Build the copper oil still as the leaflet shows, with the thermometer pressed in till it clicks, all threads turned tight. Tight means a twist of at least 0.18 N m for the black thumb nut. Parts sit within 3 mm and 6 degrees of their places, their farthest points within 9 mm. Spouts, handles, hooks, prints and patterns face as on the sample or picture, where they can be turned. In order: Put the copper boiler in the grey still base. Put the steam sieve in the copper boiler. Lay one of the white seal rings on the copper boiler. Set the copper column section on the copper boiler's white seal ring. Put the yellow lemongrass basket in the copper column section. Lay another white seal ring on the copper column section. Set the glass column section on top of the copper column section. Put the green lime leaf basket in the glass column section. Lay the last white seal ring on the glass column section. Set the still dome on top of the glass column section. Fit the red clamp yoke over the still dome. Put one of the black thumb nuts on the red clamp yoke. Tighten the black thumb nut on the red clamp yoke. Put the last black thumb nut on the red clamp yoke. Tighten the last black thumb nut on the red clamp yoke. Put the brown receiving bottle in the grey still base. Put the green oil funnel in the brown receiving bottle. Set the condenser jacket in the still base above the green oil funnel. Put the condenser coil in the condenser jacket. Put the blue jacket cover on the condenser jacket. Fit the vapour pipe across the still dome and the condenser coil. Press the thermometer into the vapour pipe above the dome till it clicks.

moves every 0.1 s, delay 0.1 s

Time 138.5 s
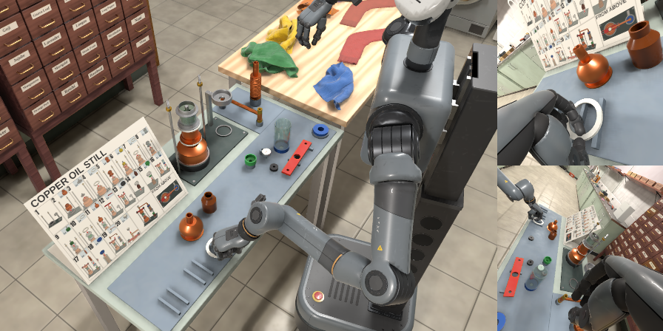C548 R549708574500600500413500452009t517534623i525560624m506559625r487540567e651633571 L482789427500600499600500507000t517465608i524447609m506456570r487460562e572723368

L500496500m500500498
L499492500t501495498r500499499
L499486500i500505498
L500481500r500500499
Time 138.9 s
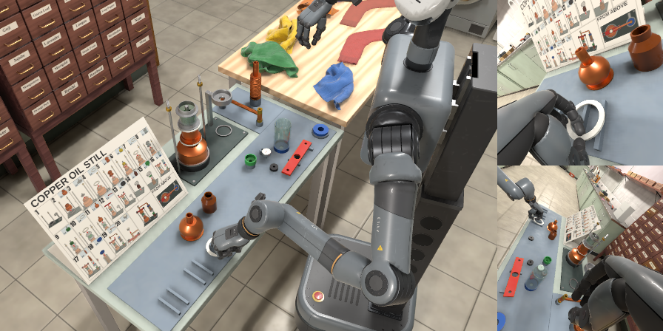C548 R549708574500600500413500452009t517534623i525560624m506559625r487540567e651633571 L482785427500600499600500507000t517464608i524447610m506456568r487459561e572722367

L500476500m500500499
L500473500
L500474500
L500479500e496490495
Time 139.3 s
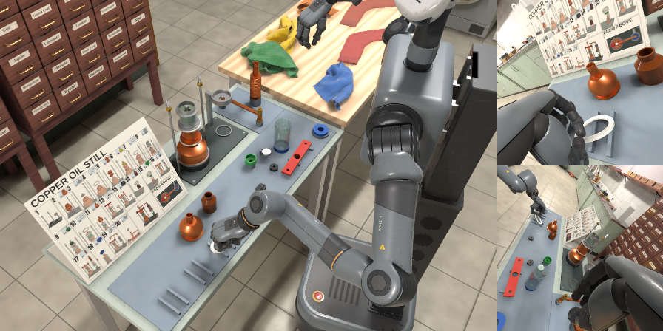C548 R549708574500600500413500452009t517534623i525560624m506559625r487540567e651633571 L482774427499600499600501507000t517461607i524450609m506456568r487459560e571718365

L500488500t501497499i500503498m500500499r500499499
L499495500
Lm500500498r500499498
hold
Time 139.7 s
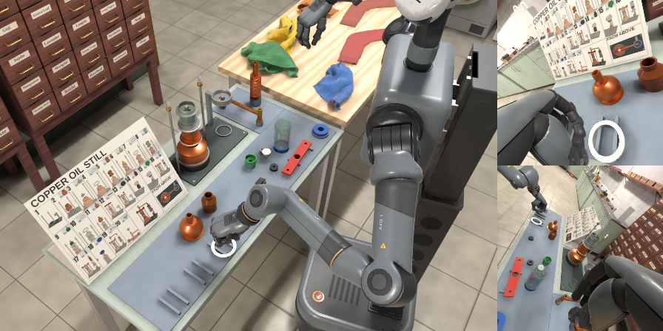C548 R549708574500600500413500452009t517534623i525560624m506559625r487540567e651633571 L482771427500600499600500507000t517461607i524450608m506456566r487458559e570716364

hold
Lt500498500i500501501
Lt500505507i501489511m500502511
Lt498522516i503467518m500494535r500501502
Lt499543515i504454514m500460555r500501505
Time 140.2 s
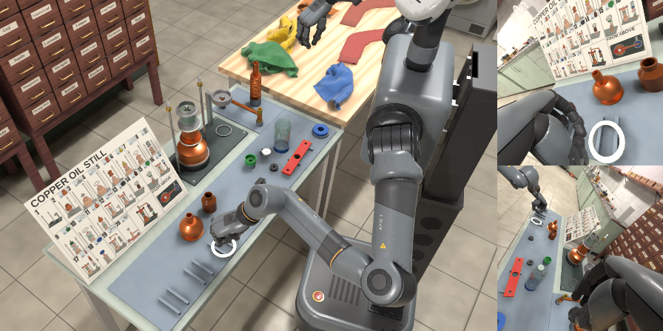C548 R549708574500600500413500452009t517534623i525560624m506559625r487540567e651633571 L482771427500600499600500507002t517467614i525438620m506459578r487458558e570716364

Lt501542509i504457504m500444548r500501505
Lt502528501i503473497m500447524r500500506
Lt501514498i501488497m500469505r500501505
Lt500507498m500484499r500501503
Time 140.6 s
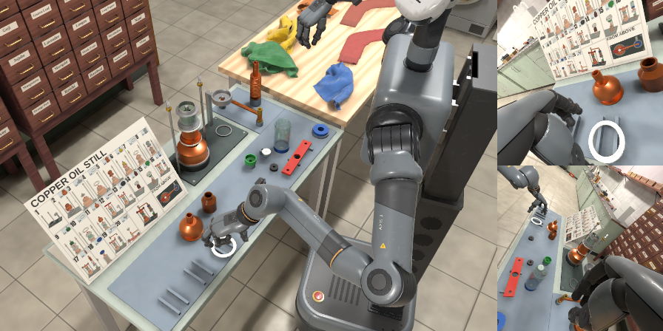C548 R549708574500600500413500452009t517534623i525560624m506559625r487540567e651633571 L482771427500600499600500507094t517508623i529395624m506401625r487459565e570716364

hold
hold
L499503501500493500500t500492501i500503501m500504500
L498506503500486500500i499509501m500509500
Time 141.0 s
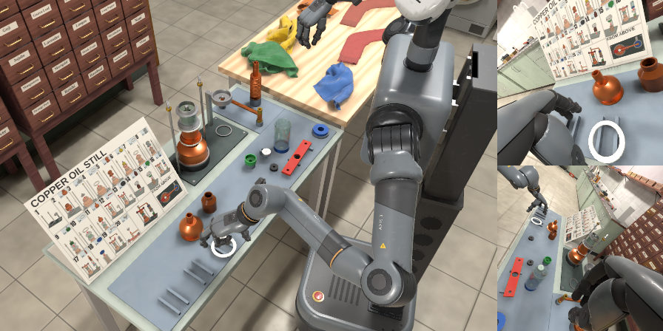C548 R549708574500600500413500452009t517534623i525560624m506559625r487540567e651633571 L482771427500600499599500511096t517511622i529394624m506394625r487460567e570717365

L497506504500484500500t500493502i500501500m500501500
L497506504500484500500t500491501i500502501m500503500r500500498
L498507503500484500500t500499500i500503500m500504500r500500501
L498507504499485500500t500498500i500505501m500503500r500499500
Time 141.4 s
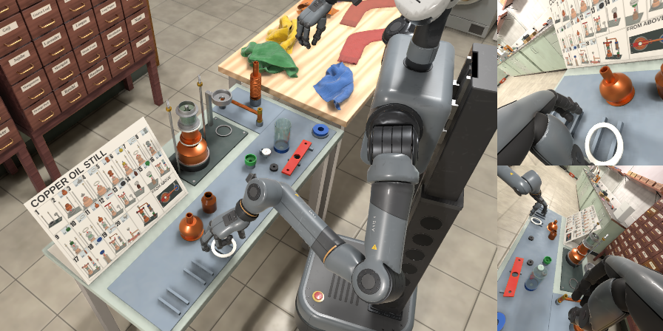C548 R549708574500600500413500452009t517534623i525560624m506559625r487540567e651633571 L481774428500600500594500533087t517501624i529398625m506398625r487460566e568724370

L498507504499485500500t500497500i500505500m500503500r500500498
L497506504500484500500t500502500i500501500m500502500r500500501e491515516
L497506504500484500500t500499500i500499500r500501500e491514516
L498507503499485500500t500504499i500500499m500501500r500500502e492514517
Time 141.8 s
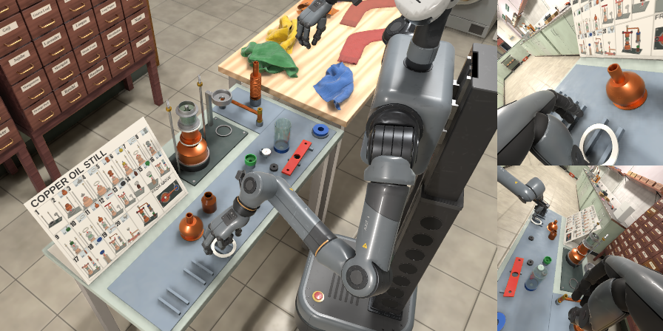C548 R549708574500600500413500452009t517534623i525560624m506559625r487540567e651633571 L479777430500600500582501557082t517501624i528403625m506403625r487460566e564734379

L498508502500487500500e494512516
L499508502500489500500e496509513
L500505501500493500500t500501500
L500502500
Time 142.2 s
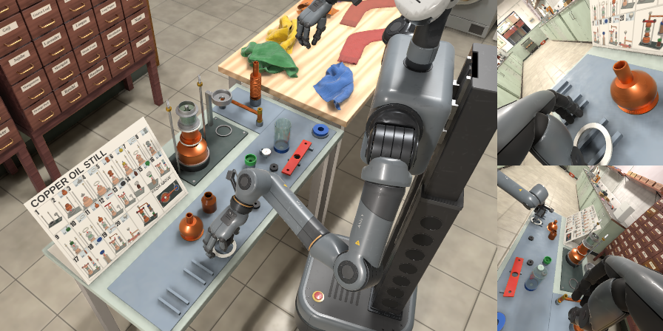C548 R549708574500600500413500452009t517534623i525560624m506559625r487540567e651633571 L479780431500600499571501570083t517503623i528404624m506403625r487460567e562738385

hold
hold
L500507499t500498500i500501500m500502500
L500514499
L501516500m500501500
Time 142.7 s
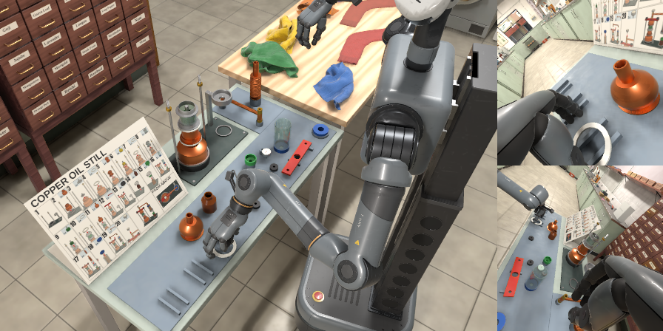C548 R549708574500600500413500452009t517534623i525560624m506559625r487540567e651633571 L479781431500600499571501570083t517503624i528404624m506403625r487460567e562738385

L501513500
L500507500
L500502500
hold
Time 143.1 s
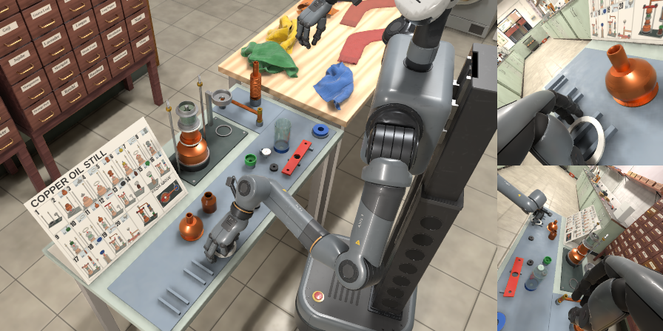C548 R549708574500600500413500452009t517534623i525560624m506559625r487540567e651633571 L479787431499600499571501570080t517502624i528405624m506405624r487460567e563739385

L500501500500500500500
Lt501494500i499506501m500499500
Lt501493501m500506500
Lt501493500
Lt501494500i500505500
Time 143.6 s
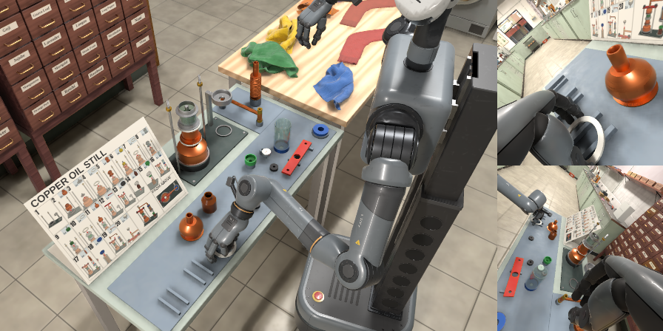C548 R549708574500600500413500452009t517534623i525560624m506559625r487540567e651633571 L479787431499600499571501570070t518496624i527410625m506408624r487460567e563739385

Li500505500
Lt500495500i499506500m500503500
Lt500496500i499506500m500503500
Lm500503500
Li500505500
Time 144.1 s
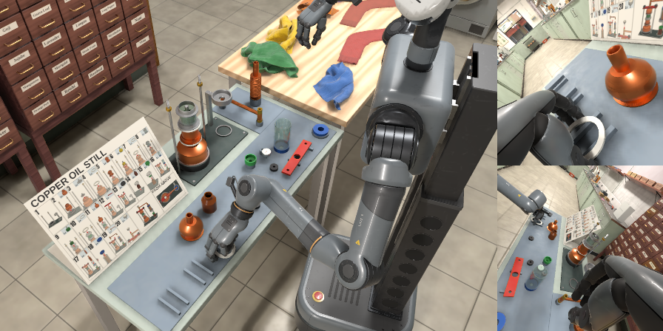C548 R549708574500600500413500452009t517534623i525560624m506559625r487540567e651633571 L479787431499600499571501570060t518491624i527415625m506412624r487460567e563739385

hold
Lt500498500
Li500502500
Lt501498500i500500499
Lt501496499m500505500
Lt501497499m500504500
Lm500504500
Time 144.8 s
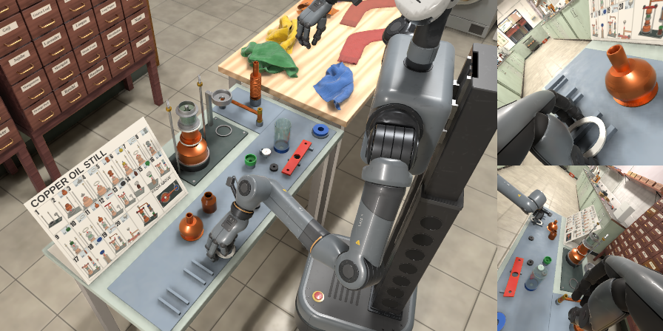C548 R549708574500600500413500452009t517534623i525560624m506559625r487540567e651633571 L479787431499600499571501570055t519487623i527417624m506415624r487460567e563739385

Lt500501500m500504500
Lt499502501i500501501
Lt499502501m500503501
Lt500502501m500502501
